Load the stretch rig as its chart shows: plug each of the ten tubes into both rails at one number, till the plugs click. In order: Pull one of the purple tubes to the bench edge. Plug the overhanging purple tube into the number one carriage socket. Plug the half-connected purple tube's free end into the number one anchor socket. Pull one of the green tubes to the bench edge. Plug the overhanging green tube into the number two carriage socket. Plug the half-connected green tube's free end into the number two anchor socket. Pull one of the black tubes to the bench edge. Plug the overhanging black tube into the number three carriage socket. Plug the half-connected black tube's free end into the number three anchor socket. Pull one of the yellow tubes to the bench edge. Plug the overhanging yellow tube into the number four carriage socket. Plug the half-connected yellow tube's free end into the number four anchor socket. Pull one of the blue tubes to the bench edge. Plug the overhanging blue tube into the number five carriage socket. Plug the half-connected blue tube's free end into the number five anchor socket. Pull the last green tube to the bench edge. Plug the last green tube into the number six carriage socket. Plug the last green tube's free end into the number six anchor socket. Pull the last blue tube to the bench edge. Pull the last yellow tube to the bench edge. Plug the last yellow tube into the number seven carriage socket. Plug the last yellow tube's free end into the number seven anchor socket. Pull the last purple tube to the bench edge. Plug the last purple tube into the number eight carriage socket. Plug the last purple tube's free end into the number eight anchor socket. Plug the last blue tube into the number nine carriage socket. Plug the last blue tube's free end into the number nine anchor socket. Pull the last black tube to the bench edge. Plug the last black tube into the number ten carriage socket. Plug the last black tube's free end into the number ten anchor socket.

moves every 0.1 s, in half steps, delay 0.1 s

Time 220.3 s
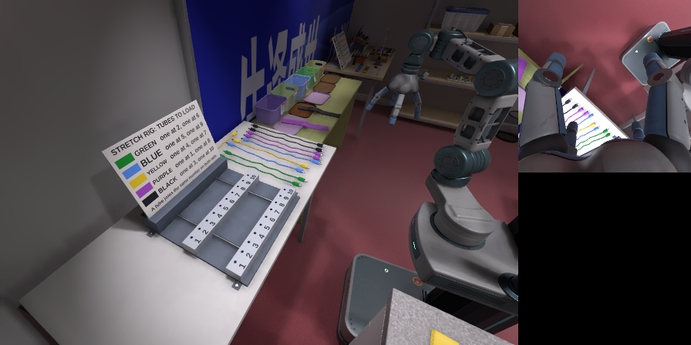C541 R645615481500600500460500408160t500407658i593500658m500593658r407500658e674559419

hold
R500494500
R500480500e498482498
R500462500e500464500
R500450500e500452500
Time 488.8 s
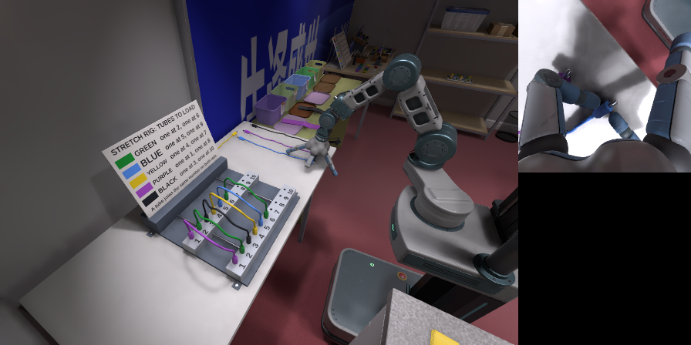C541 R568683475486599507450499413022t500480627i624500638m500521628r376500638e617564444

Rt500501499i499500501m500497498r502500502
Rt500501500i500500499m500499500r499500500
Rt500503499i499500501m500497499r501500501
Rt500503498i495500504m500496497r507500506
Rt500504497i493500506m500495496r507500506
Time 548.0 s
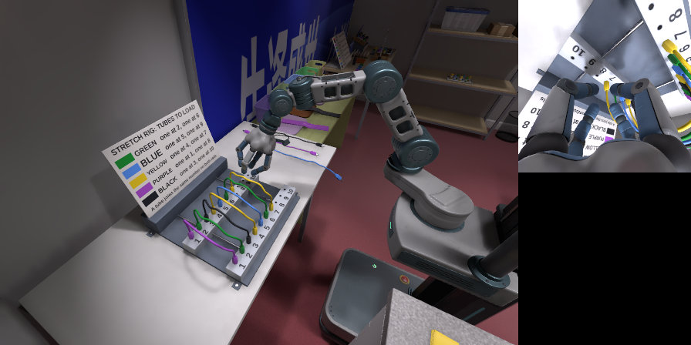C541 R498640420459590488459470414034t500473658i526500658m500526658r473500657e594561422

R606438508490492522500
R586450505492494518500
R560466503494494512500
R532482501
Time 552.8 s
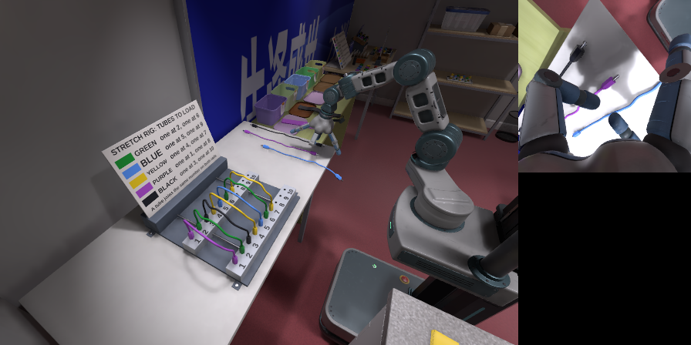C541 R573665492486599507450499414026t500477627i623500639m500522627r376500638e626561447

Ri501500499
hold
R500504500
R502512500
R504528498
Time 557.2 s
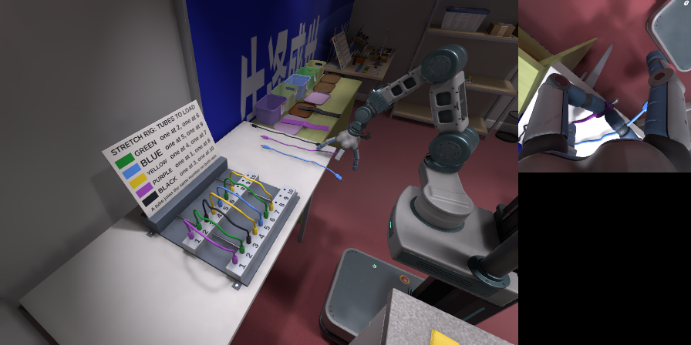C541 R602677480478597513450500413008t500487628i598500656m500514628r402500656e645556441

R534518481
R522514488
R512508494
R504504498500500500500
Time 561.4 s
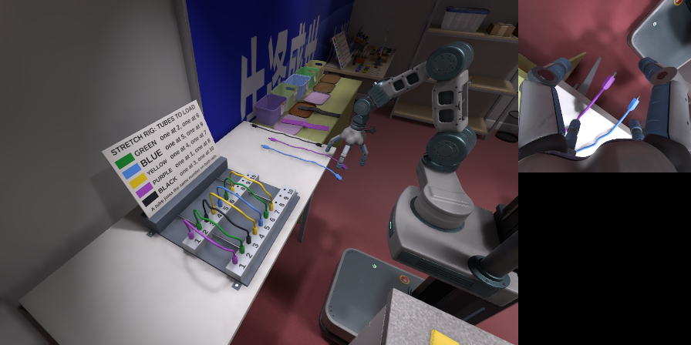C541 R608672478494600503446499416146t500418658i583500658m500583658r417500658e645554439

R496498502496516492500t500511500i489500500m500489500r511500500
R496500504496514494500t500511500i489500500m500490500r511500500
R494500504496514494500t500511500i489500500m500490500r510500500
R496500502496516492500t500511500i489500500m500490500r511500500
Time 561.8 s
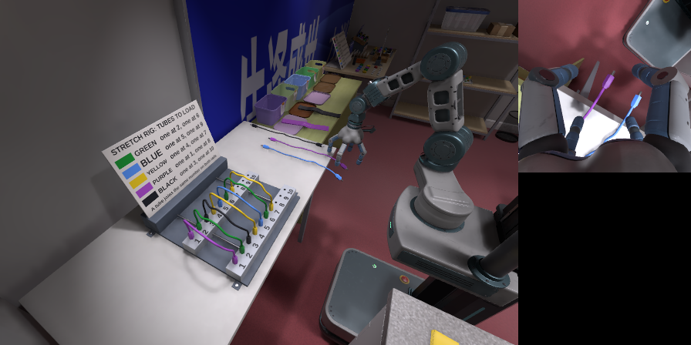C541 R607671478499600500436500423118t500433658i569500658m500570658r430500658e641555441

R494498502496516492500t500511500i489500500m500490500r511500500
R496498502496514492500t500511500i489500500m500489500r511500500
R496498504496514492500t500512500i489500500m500489500r511500500
R494500504496516492500t500512500i488500500m500489500r511500500
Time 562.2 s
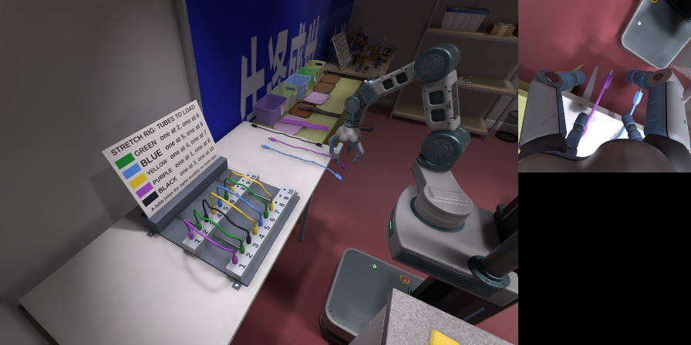C541 R606671479504600498429501430095t500445658i558500658m500559658r441500658e639556442

R494500502498516492500t500512500i488500500m500488500r512500500
R496500502498514492500t500513500i488500500m500488500r512500500
R496498502498514492500t500513499i487500499m500487499r513500499
R496498504498516492500t500513499i487500499m500487499r513500499
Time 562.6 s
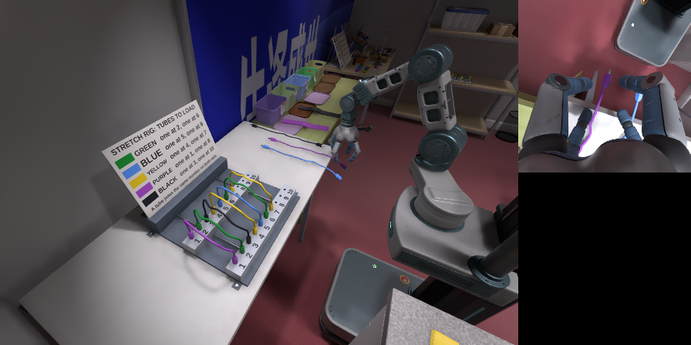C541 R605671479510599494421505439061t500463658i542500658m500544658r457500658e634557444

R494500502498516492500t500506500i487500500m500487500r513500500
R496500504498514492500t500504500i488500500m500488500r512500500
R496500502498514492500t500504500i495500500m500495500r505500500
R496498502498516492500i496500500m500494500r505500500
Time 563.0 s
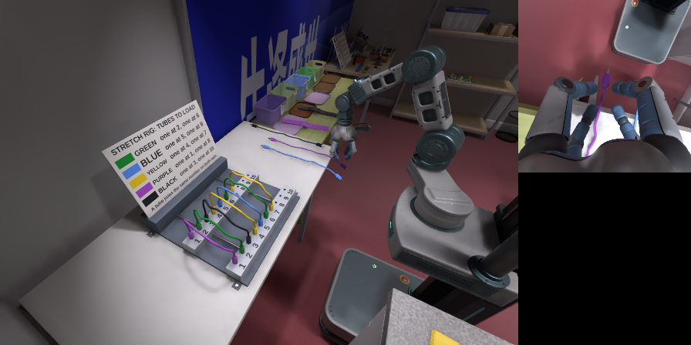C541 R604671480515598491415508449040t500471657i529500658m500530658r471500658e631559446

R496498502500516492500t500505498i492500497m500492497r508500497
R494500502500514492500t500501500i498500500m500497500r503500500
R494500504500514490500t500505498i493500497m500493497r507500497
R496500504498514490500t500498501i501500501m500501501r499500501
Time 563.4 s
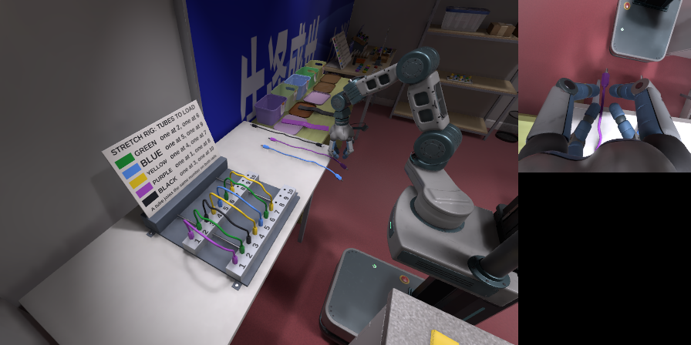C541 R604670480519598489411513457031t500475657i524500656m500525657r475500656e628560447

R494498502500514492500t500498501i502500501r498500501
R496500502500514492500
R496498504500516490500m500502501
R496500502500514490500
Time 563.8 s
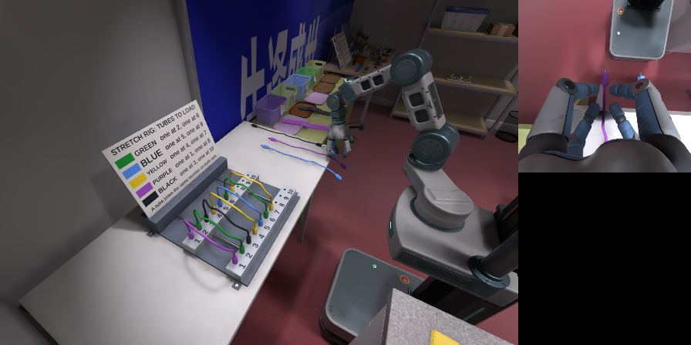C541 R603670481524596486408518467033t500474657i525500657m500525657r474500657e624561448

R498500502500508494500
hold
R500500500
hold
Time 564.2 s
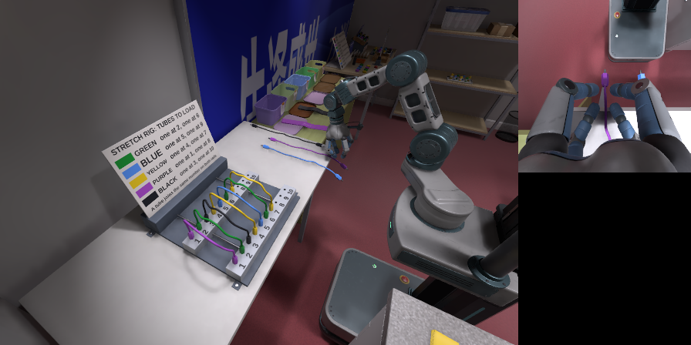C541 R603670481527595485407522472033t500474657i526500657m500526657r474500657e622563449

hold
R506518496502500504500
R512536492502500506500
R514540492502500504500
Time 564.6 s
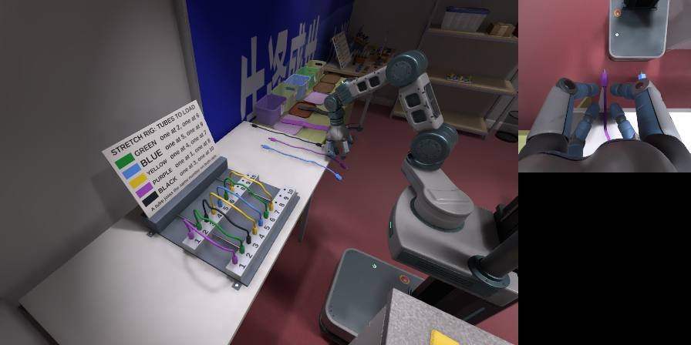C541 R603673480525596485406521472033t500474657i526500657m500526658r474500657e622563449

R510536494e506514508
R508534496e504514508
R510530496
R504520498
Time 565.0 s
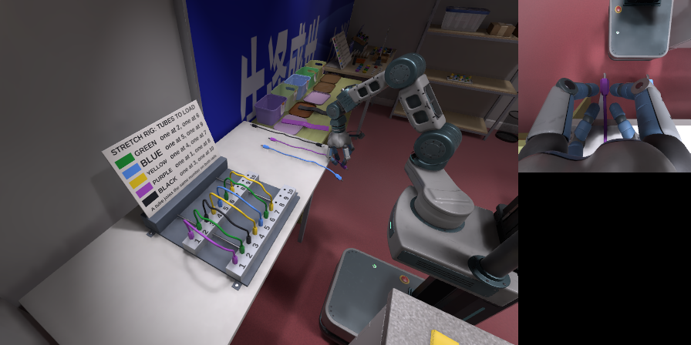C541 R605680479524596486406520472033t500474657i526500657m500526658r474500657e623565451

hold
hold
R500498500
hold
Rt500505500i496500500m500495500r504500500
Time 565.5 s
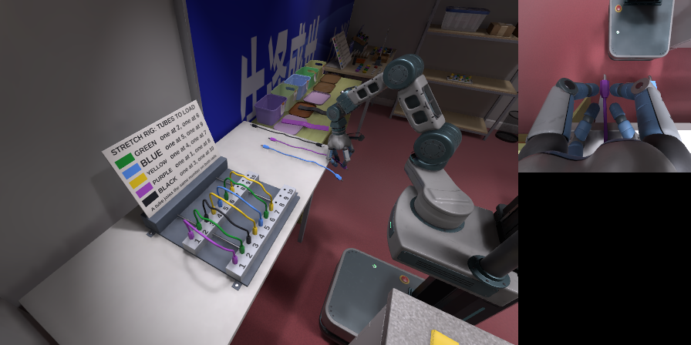C541 R606682479524596486406520472033t500474657i526500657m500526658r474500657e622566452

hold
Rt500505500i495500500m500495500r505500500
Rt500505500i495500500m500495500r505500500
Rt500505500i496500500m500495500r505500500
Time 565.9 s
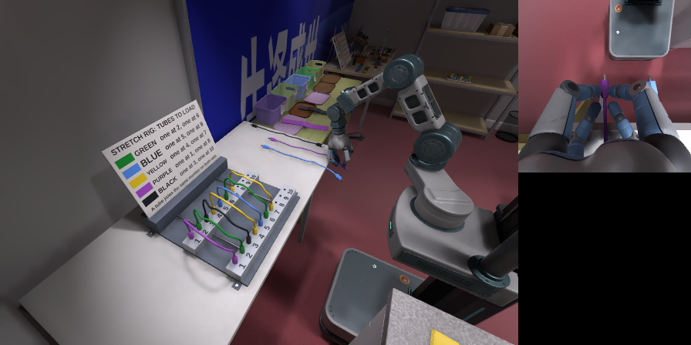C541 R606682479524596486406520472023t500479657i521500657m500521658r478500657e622566452

Rt500505500i495500500m500495500r505500500
Rt500505500i495500500m500495500r505500500
Rt500505500i495500500m500495500r505500500
Rt500505500i495500500m500494500r505500500
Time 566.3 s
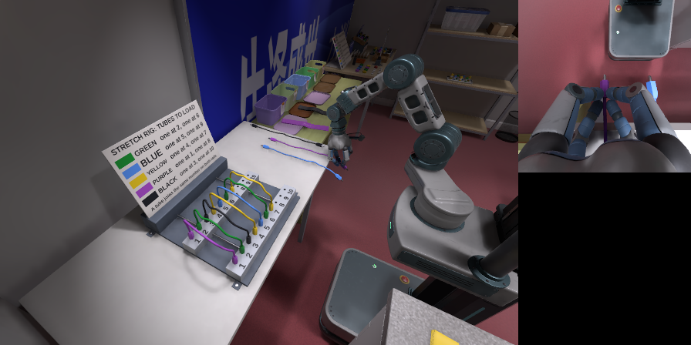C541 R606682479524596486406520472012t500485658i516500657m500516658r484500657e622566452

Rt500505500i495500500m500494499r506500500
Rt500501500i495500500m500493499r507500499
Rt500499500i494500500m500497499r508500499
Ri494500499m500497498r503500498
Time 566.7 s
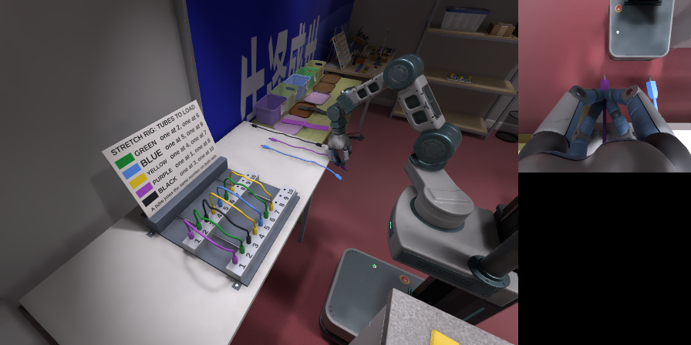C541 R606682479524596486406520472007t500489658i512500658m500514660r486500659e622566452

Ri493500499
Rt500506497i491500495m500488494r512500494
Rt500507497i490500494m500486494r514500494
hold
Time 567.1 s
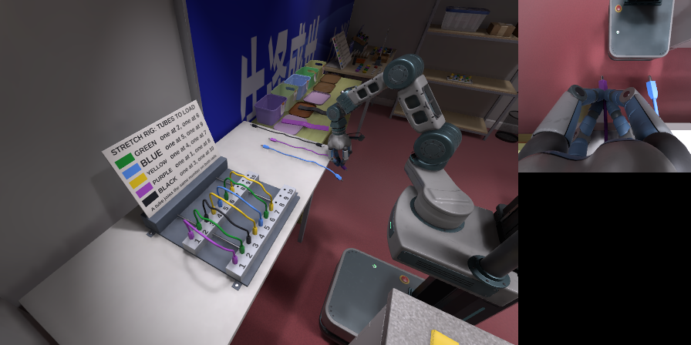C541 R606682479524596486406520472006t500489657i510500659m500514659r486500659e622566452

hold
Ri491500495
hold
hold
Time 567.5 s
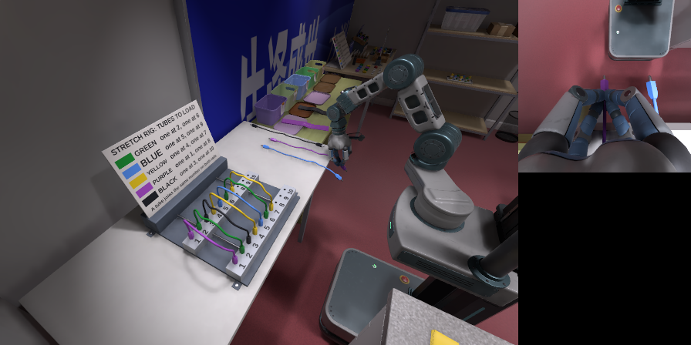C541 R606682479524596486406520472005t500489657i510500658m500514659r487500659e622566452

hold
hold
hold
hold
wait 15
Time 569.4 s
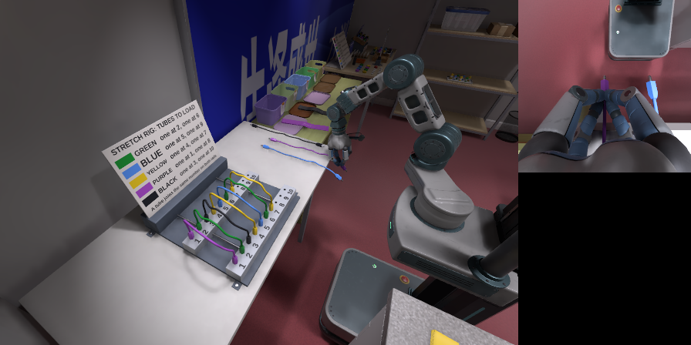C541 R606682479524596486406520472005t500489657i510500658m500514659r486500659e622566452

hold
hold
hold
hold
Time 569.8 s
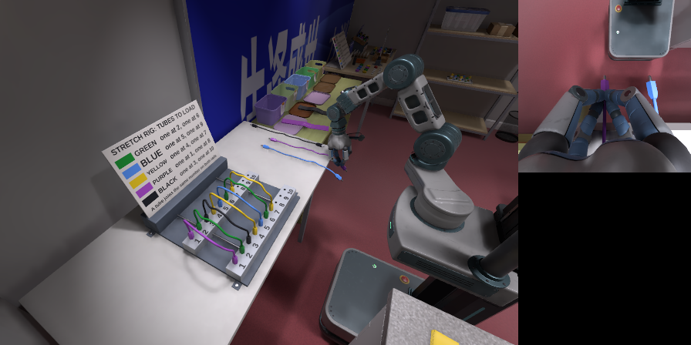C541 R606682479524596486406520472005t500489657i510500658m500514659r486500659e622566452

hold
hold
hold
hold
hold
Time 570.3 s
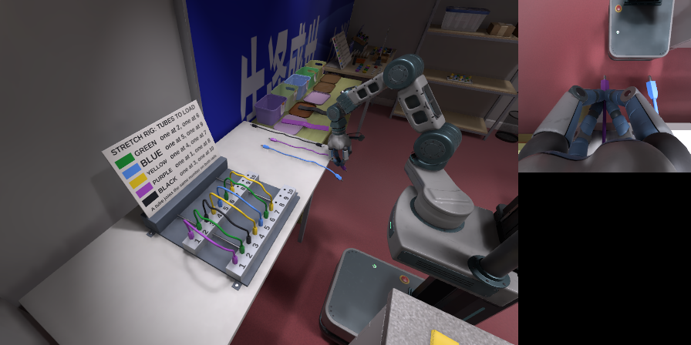C541 R606682479524596486406520472005t500489657i510500658m500514659r486500659e622566452

hold
hold
R502490498
R504478498
R508456496500500502500
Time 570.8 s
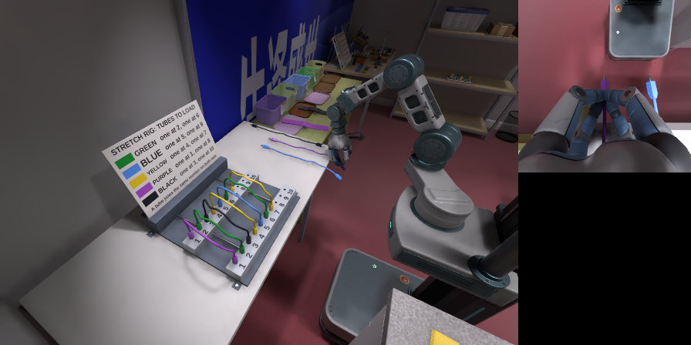C541 R606681479524596486406520472005t500489657i510500658m500513659r486500659e623565451

R510436494502498504500
R512412492504494510500
R514392492506488518500
R514372492510480526500
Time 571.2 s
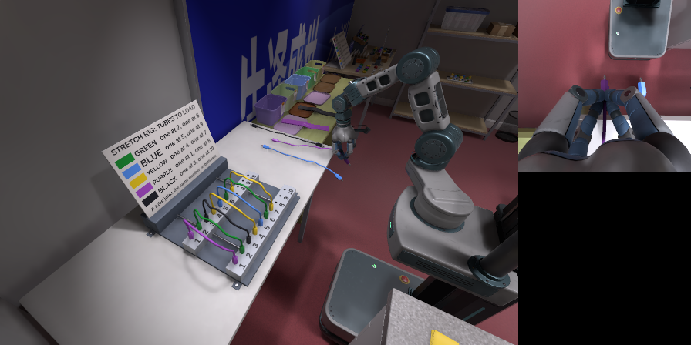C541 R607669478521597488406517470005t500489657i510500658m500514659r487500659e630558445

R514360490513474532500
R512356490515472534500
R512356490519472534500
R512356490521472534500
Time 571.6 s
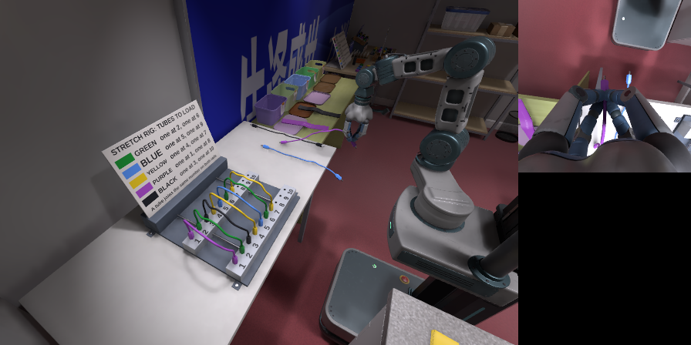C541 R610637476497600502412499453005t500489657i510500658m500514659r487500659e659547421

R508360486521472532500
R494378476520466526500e563504445
R475400462520458518500
R451428439520448508500
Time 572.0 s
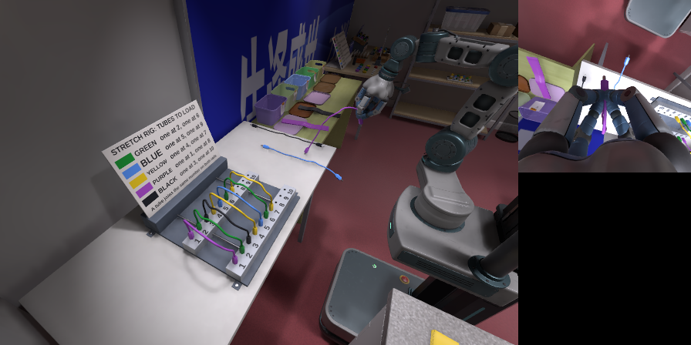C541 R610610472476596515426491434005t500489657i510500658m500514659r487500659e673548408

R431456421520440500500
R422486405518436492500
R428508395518434486500
R446530387516436484500
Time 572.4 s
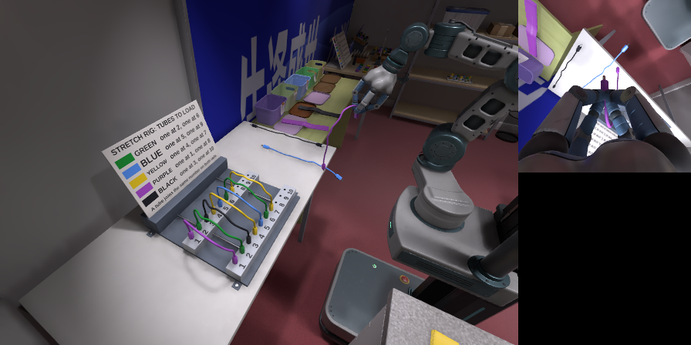C541 R598602458470594517455502411005t500489657i510500658m500514659r487500659e676550406

R464548383512440482500
R480560384508442480500
R486568386508442480500e468502587
R480572390506440482500
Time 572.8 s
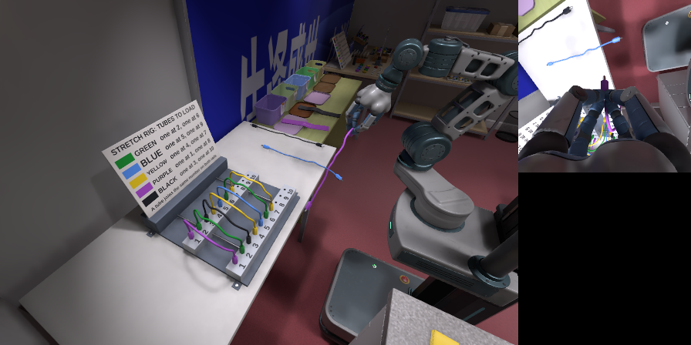C541 R589613431477596512505514401005t500489657i510500658m500514659r487500659e673555424

R474572394504436482500
R460574401504430484500
R450574409502426488500
R441572421496432490500
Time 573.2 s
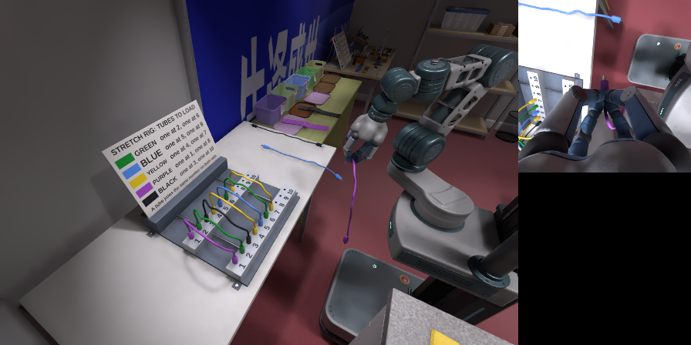C541 R584627412483598509546516412005t500489657i510500658m500514660r487500659e662553427

R431566431488444492500
R415556445478462492500
R403544462470482491500
R392532482464500491500
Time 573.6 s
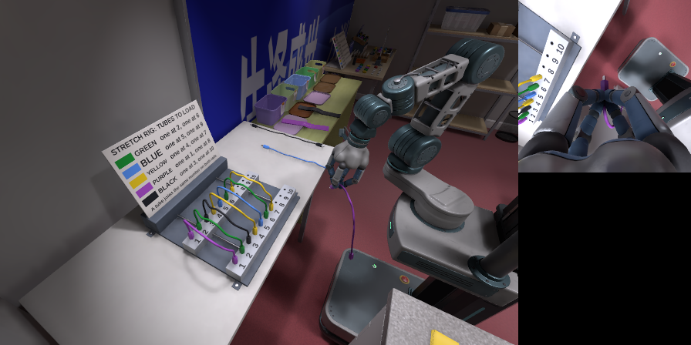C541 R567642396490599495579504439006t500489657i510500658m500514660r487500659e634547414

R382522498460514491500e362520508
R376512516460522493500e367534532
R375504532460528495500
R377500540460532497500
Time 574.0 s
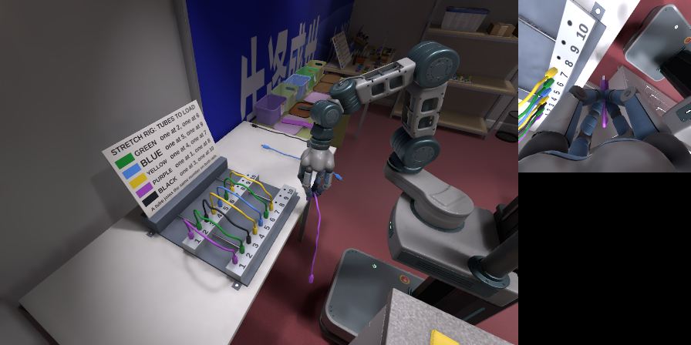C541 R547646394496596473575485435006t500489657i510500658m500514660r487500659e612551416

R385502542464530495500
R421518535474522496500
R458532523486512500500
R486524512494506502500
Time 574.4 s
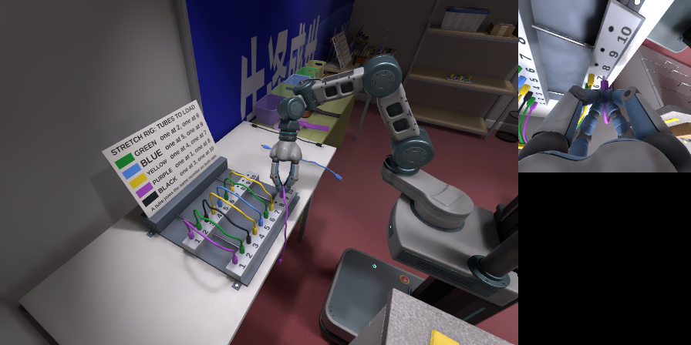C541 R525647400494588453561466429005t500489657i510500658m500514660r487500659e590561425

hold
hold
hold
hold
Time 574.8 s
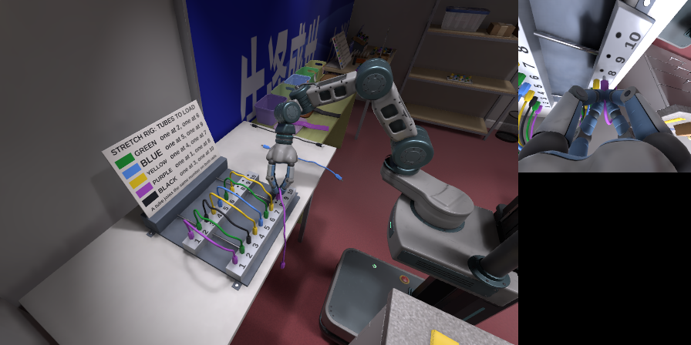C541 R523650401492587451560465428005t500489657i510500658m500514660r487500659e588563427

hold
R498502502
R496510506
R494516510
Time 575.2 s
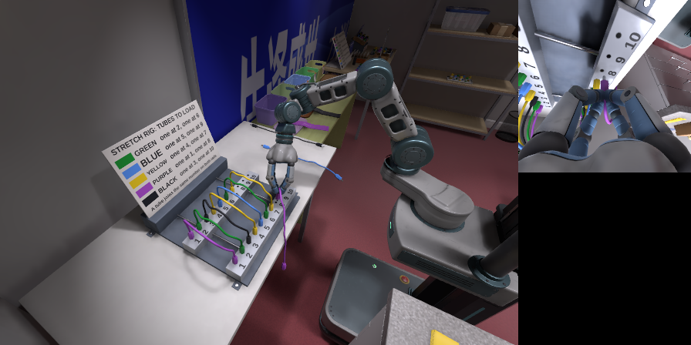C541 R523650401492587451560465428005t500489657i510500658m500514660r487500659e588563427

R494518506
R496516496
R498514496
R500512504
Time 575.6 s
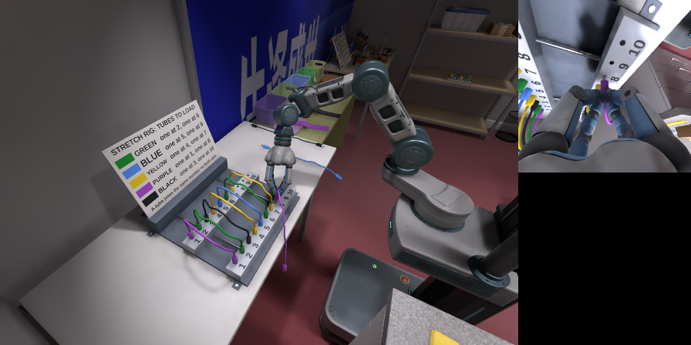C541 R522654402492587451560465428005t500489657i510500658m500514660r487500659e586565428

R500516510
R500524510
R500530508
R500532504
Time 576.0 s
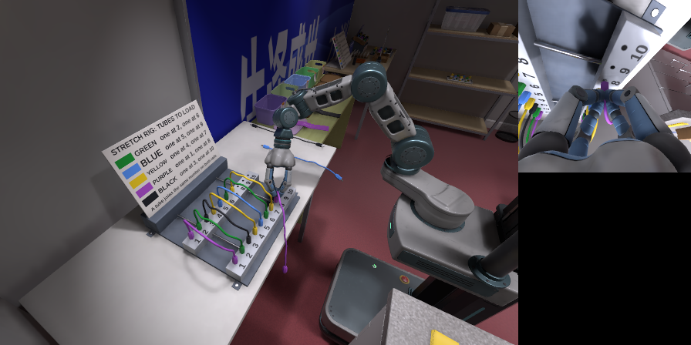C541 R521657403491587451560465428006t500489657i510500658m500514660r487500659e585567428

R502528502500502498500
hold
R500518500
hold
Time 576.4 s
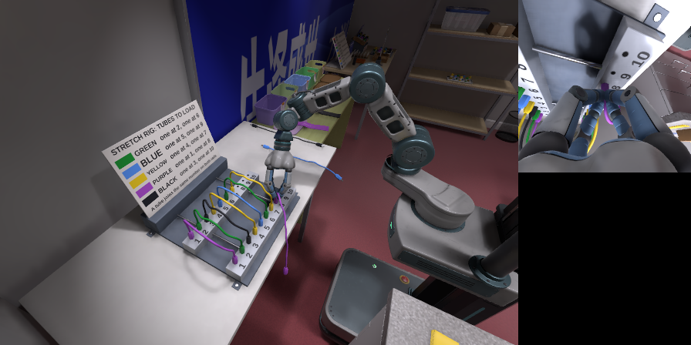C541 R522659403491586450560465428006t500489657i510500658m500514659r487500659e585567429

hold
R500500500
R500484500
R500486500
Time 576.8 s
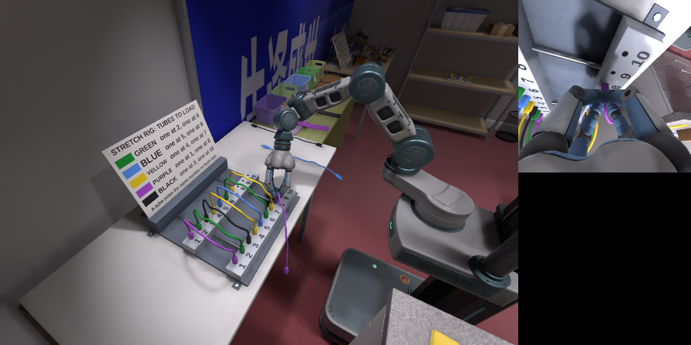C541 R521658403491586450560465428006t500489657i510500658m500514659r488500659e585567429

Ri491500495m500487493r512500494
Rt500506496i489500494m500485492r513500493
Rt500507496i488500493m500484491r515500492
Rt500508496i487500493m500483491r516500492
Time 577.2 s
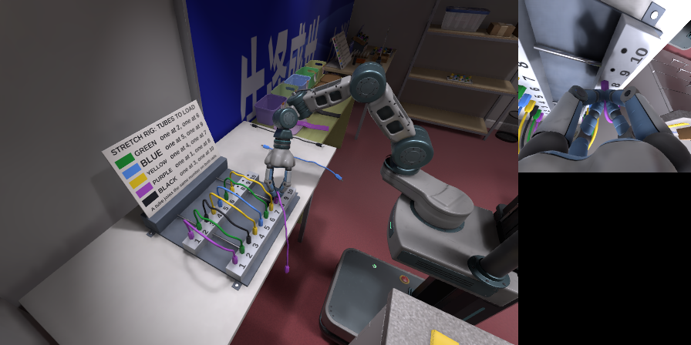C541 R521657403492587451559465428005t500490657i510500658m500514660r488500659e585567429

Rt500507496i488500493r515500492
Rt500500498i497500496m500492494r506500495
Rt500490500i510500499m500505497r493500498
Rt500485501i516500500m500512498r486500499
